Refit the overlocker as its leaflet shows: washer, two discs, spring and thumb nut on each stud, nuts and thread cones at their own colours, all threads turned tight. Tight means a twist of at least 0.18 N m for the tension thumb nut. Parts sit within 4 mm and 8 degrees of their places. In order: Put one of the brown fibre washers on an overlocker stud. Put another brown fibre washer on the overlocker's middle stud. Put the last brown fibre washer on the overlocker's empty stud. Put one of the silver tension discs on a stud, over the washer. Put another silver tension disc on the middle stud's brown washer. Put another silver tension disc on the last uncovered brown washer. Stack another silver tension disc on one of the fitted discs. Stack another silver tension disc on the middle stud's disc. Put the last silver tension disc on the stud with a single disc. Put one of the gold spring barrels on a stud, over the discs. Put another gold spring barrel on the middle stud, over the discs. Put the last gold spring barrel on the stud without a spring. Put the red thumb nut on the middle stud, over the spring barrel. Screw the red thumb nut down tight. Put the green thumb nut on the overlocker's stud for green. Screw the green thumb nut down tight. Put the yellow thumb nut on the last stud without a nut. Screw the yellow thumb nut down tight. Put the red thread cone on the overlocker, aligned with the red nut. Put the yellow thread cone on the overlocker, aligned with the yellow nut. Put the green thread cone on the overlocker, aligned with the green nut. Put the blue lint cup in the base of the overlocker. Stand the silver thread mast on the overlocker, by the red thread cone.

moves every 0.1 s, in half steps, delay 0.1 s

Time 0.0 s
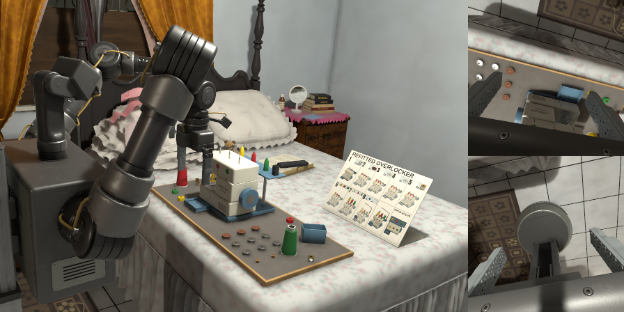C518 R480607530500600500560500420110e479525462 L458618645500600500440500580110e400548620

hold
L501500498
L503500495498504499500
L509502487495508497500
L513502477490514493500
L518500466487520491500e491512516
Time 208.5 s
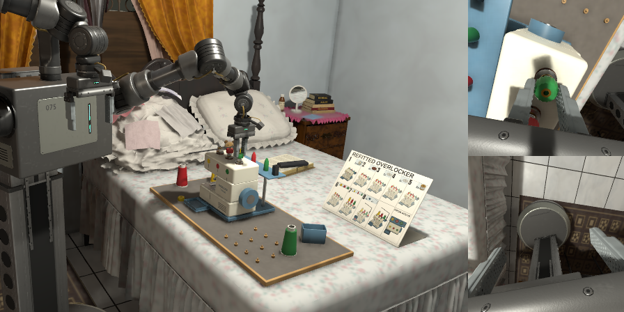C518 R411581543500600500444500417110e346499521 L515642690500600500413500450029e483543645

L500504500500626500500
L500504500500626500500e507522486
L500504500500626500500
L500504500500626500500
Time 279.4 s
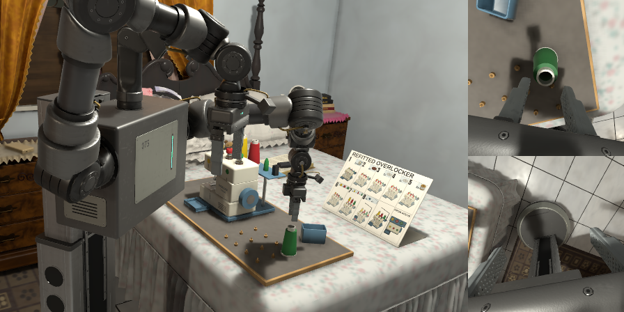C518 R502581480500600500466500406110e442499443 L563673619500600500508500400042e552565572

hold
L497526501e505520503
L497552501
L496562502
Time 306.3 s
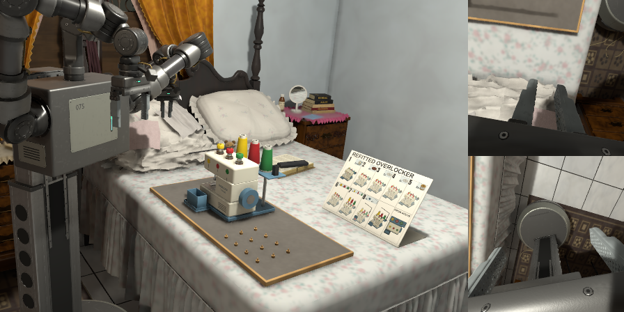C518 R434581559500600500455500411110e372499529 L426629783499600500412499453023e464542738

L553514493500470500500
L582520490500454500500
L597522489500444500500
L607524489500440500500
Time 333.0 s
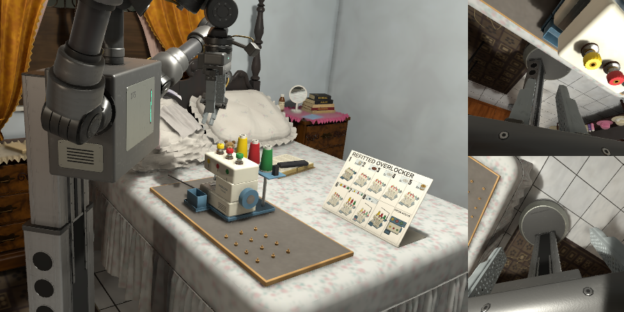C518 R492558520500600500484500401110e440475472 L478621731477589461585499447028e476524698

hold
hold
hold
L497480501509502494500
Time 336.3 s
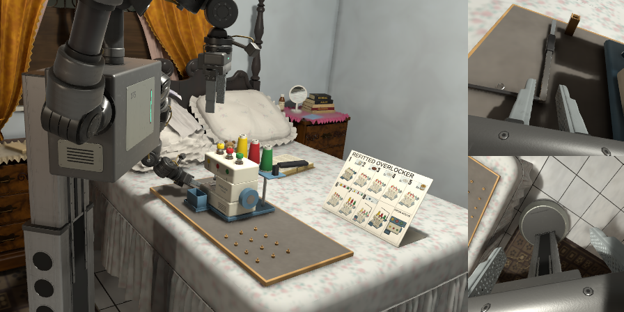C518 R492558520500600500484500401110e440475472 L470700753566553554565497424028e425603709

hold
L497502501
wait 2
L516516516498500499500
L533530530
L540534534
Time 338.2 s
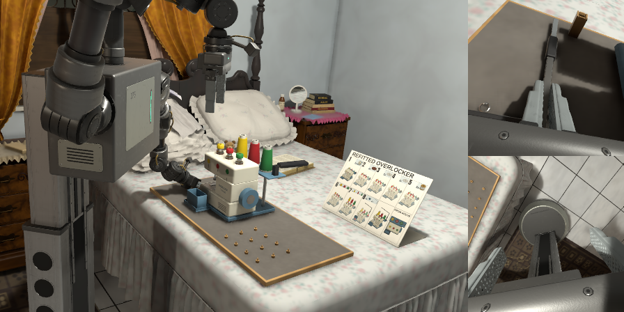C518 R492558520500600500484500401110e440475472 L478706759566553553565496424009e427610706

L500442500499500502500
L502416501494498505500
L501402498488496511500
L503394495482496519500
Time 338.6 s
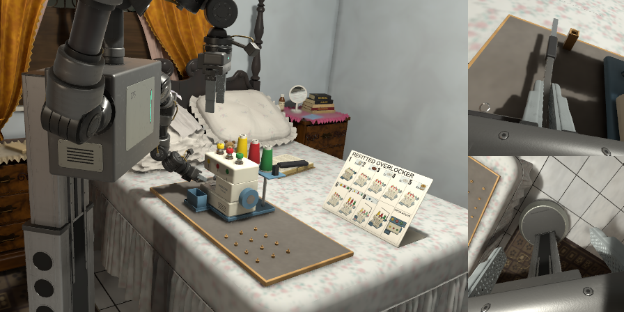C518 R492558520500600500484500401110e440475472 L478694759564556553566496425009e430597712

L504390491475494526500
L502388489472494530500
L501388488472492530500
L500388490471492531500
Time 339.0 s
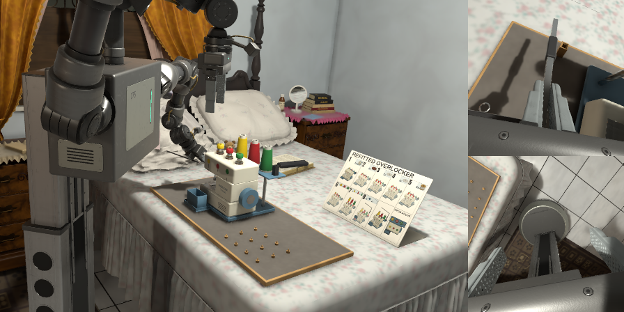C518 R493558520500600500484500401110e440475472 L478672758551574544569495428009e450564717

L500388490470492530500
L501392488471492528500
L501394488471492528500
L502400487469492527500
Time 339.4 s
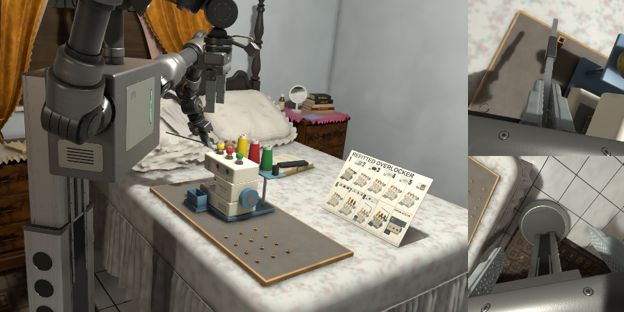C518 R492558520500600500484500401110e440475472 L479647755529591528575496434009e472533704

L502402487469492527500
L505408486468494529500e529442454
L506410485469494527500
L506412485469494527500
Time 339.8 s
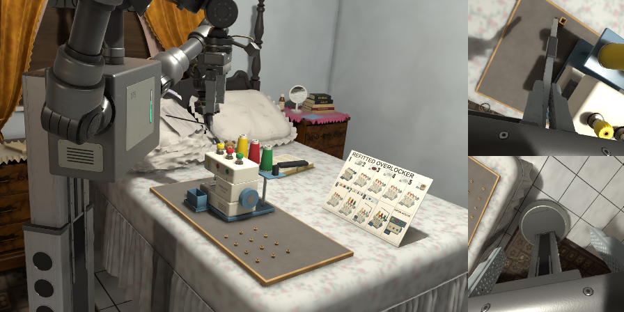C518 R492558520500600500484500401110e440475472 L480631752513599511578497438009e476523697

L506412485467492526500
L509412484467494526500
L507412483467494526500
L507412483467494526500
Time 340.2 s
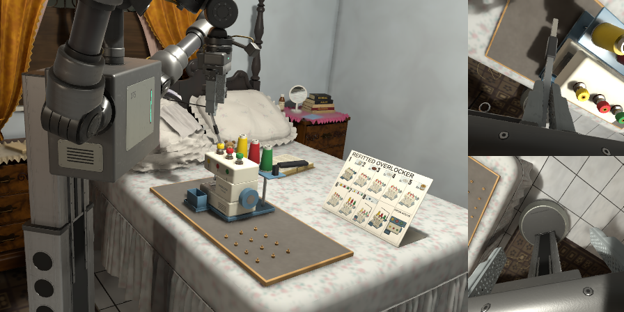C518 R492558520500600500484500401110e440475472 L483611748492599486582498443009e473516695

L507410483466494525500
L507410483467494523500
L506414485468494522500
L505426486472494520500
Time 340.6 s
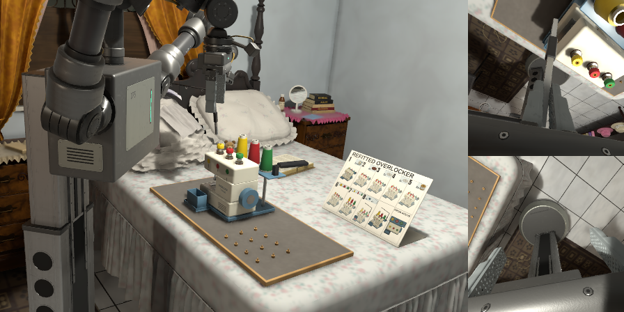C518 R492558520500600500484500401110e440475472 L485593745478591464585500447009e463518701

L502442489477496516500
L500468493487498508500
hold
L495498497
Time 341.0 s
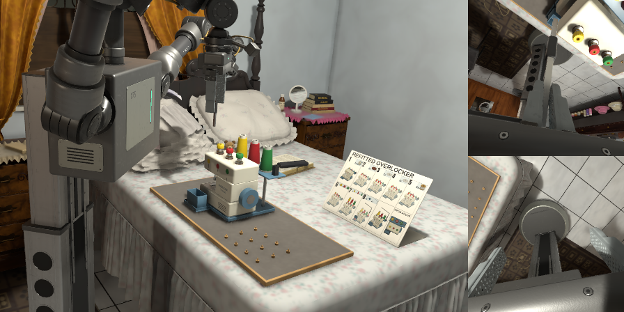C518 R493558520500600500484500401110e440475472 L486585744473585455586500448009e461522704

hold
hold
hold
hold
L495500497
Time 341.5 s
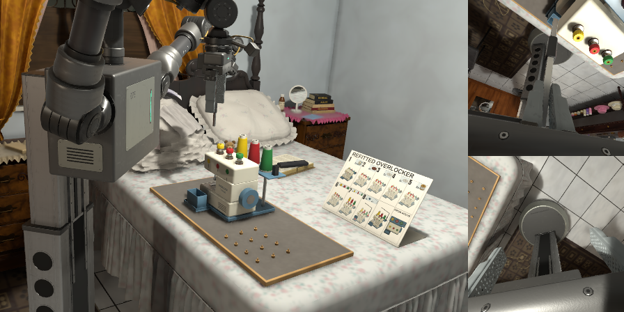C518 R492558520500600500484500401110e440475472 L486585743473585455586500448009e461522704

hold
hold
hold
hold
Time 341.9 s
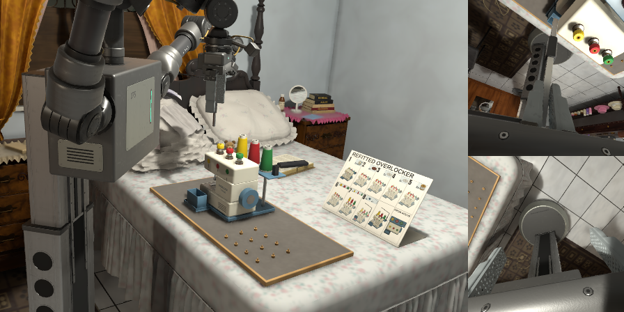C518 R492558520500600500484500401110e440475472 L485585743473585455586500448009e461522704

B500500499
B500500492
B500500477
L498500496 B500500460
L500498493 B500500446
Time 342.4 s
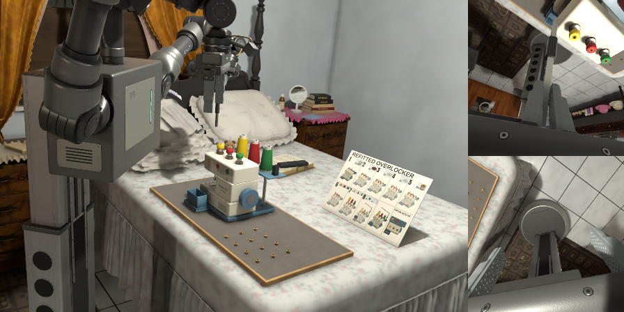C518 R490558516500600500480500402110e434475470 L493586740471585456583500445009e470522700

R497502493 L500498493 B500500437
R496502495 L499498494 B500500431
L497500498 B500500430
B500500432
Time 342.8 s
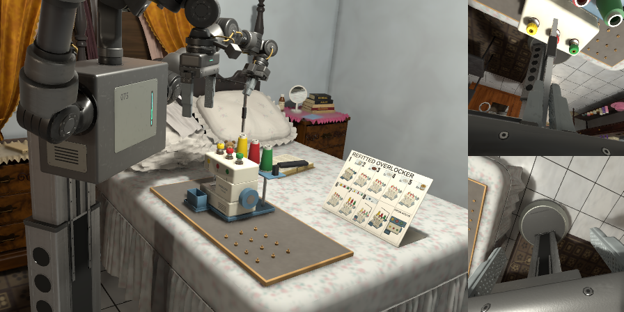C518 R482558502500600500464500407110e421475467 L522585722464585461573500432009e489522689

B500500440
B500500451
B500500465
R497502505 L495502504 B500500483
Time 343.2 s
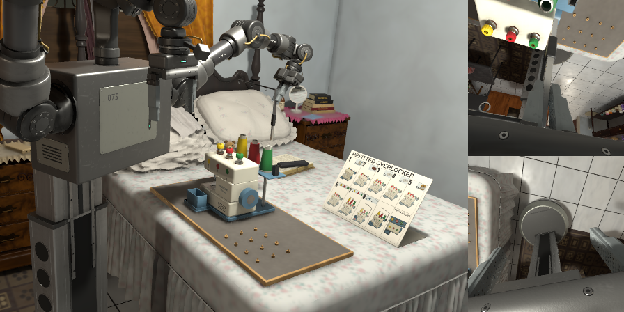C518 R470558489500600500448500415110e403475465 L549585698457585469559500420009e511522672

L493502507
R497500508
R498500506
hold
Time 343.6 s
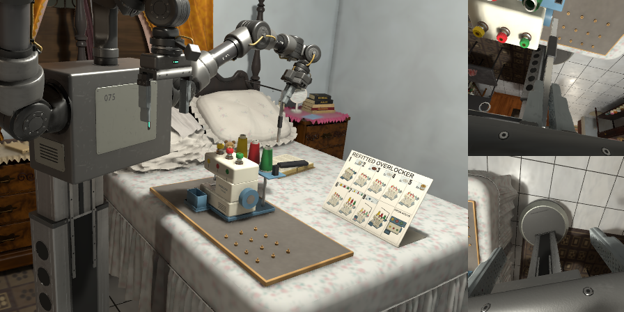C518 R467558488500600500445500416110e400475465 L552585694457585470557500418009e514522668

hold
hold
L494500501
hold
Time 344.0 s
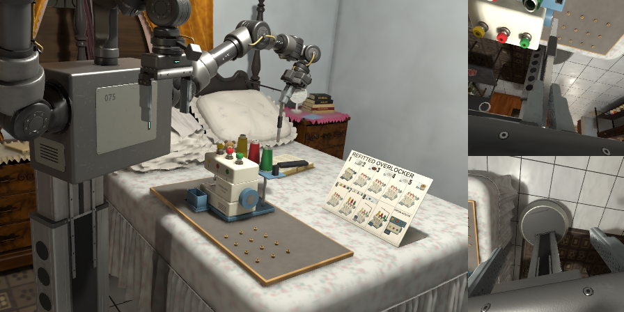C518 R468558487500600500445500416110e400475466 L552585694457585470557500418009e514522669

hold
hold
L496504499
L498522496
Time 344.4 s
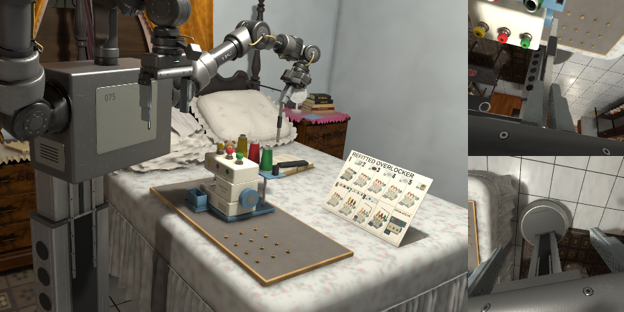C518 R468558488500600500445500416110e400475465 L552585695457585470557500418009e514522669

L499546494e524514483
L499570494
L498582499501502498500
L497574501
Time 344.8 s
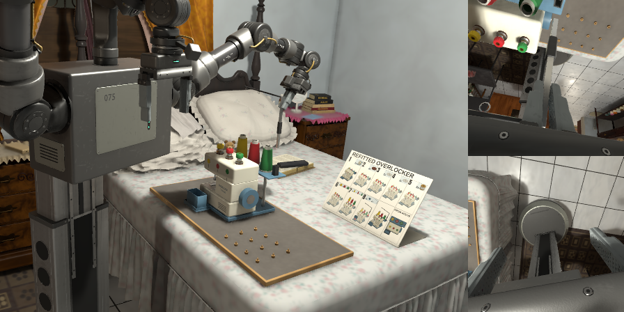C518 R468558488500600500445500416110e400475466 L553595694456585470557500418009e518525667

R496502502 L497554501
L496528499
hold
hold
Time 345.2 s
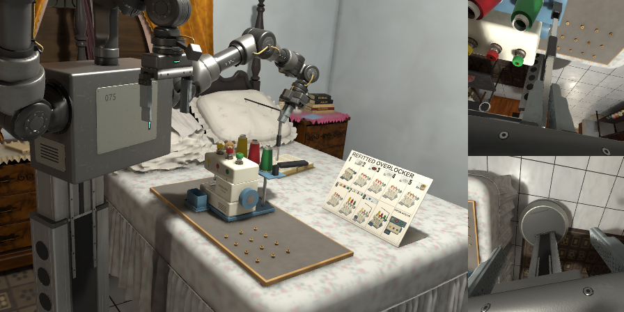C518 R468558488500600500445500416110e400475465 L553605694457585471556500417009e519528667

hold
hold
L497520501
L496538499
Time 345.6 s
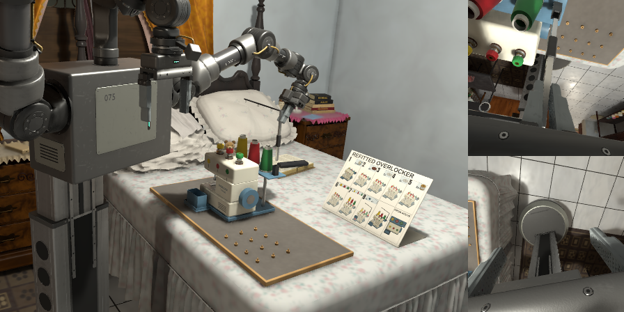C518 R468558488500600500445500416110e400475465 L553605694457585471556500417009e520529667

L494546501
L497542501
L497540501
L494538501
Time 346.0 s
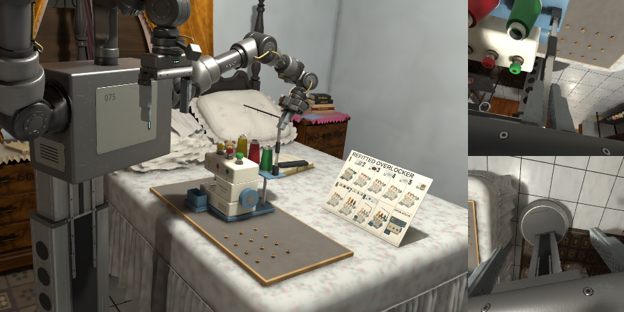C518 R468558488500600500445500416110e400475465 L553614694457585471556500417009e522534668

L496536499
L496532499
L496522499
hold
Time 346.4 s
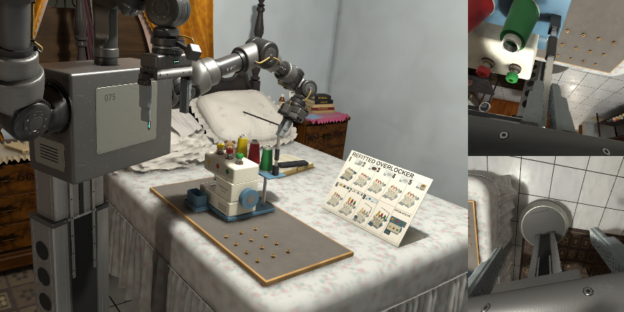C518 R468558488500600500445500416110e400475465 L553620694457585471556500417009e523537668

hold
L496506502
hold
L496506502500500500521
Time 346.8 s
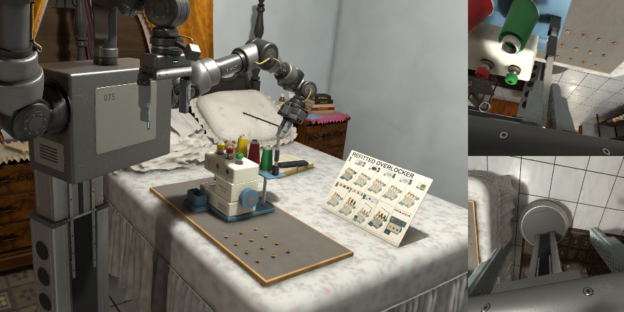C518 R467558487500600500445500416110e400475465 L553620693457585471556500417009e523538668

hold
hold
hold
hold
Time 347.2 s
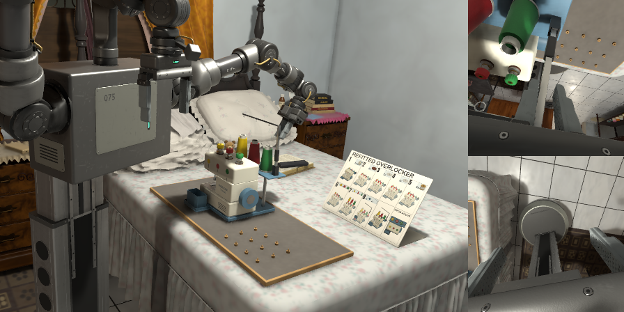C518 R468558488500600500445500416110e400475465 L553621694457585471556500417030e523538668

hold
L501486503
L512468511
L519448515499500497500
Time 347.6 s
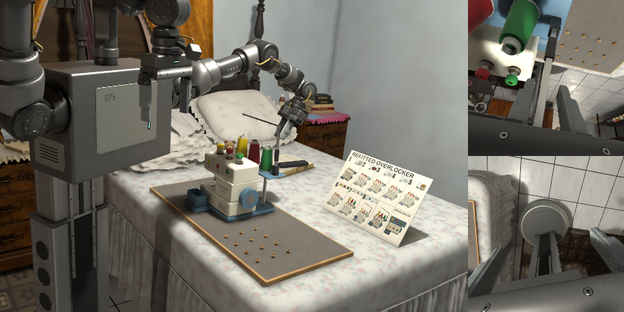C518 R468558488500600500445500416110e400475465 L553620694457585471556500417030e523538668

L517434514501500496500
L508420506507500490500
L494406491511500484500
L471410468516500477500
